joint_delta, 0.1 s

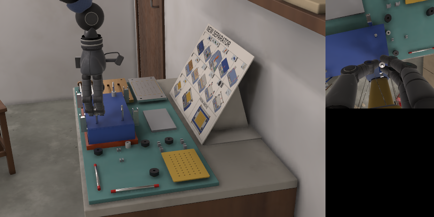R joints 136 24 -122 125 -61 29 -72, 589 -76 124, -1 -5 -100, -21 -98 5, 0, tips 0 -12 176, 15 9 177, -15 12 178. Torso joints 525. Base. Camera 577 -1286 650, 15 90 -41, 98 -18 -2

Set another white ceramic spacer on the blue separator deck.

R496500499502501494502499t500504499i500499500m500494498 B500500500
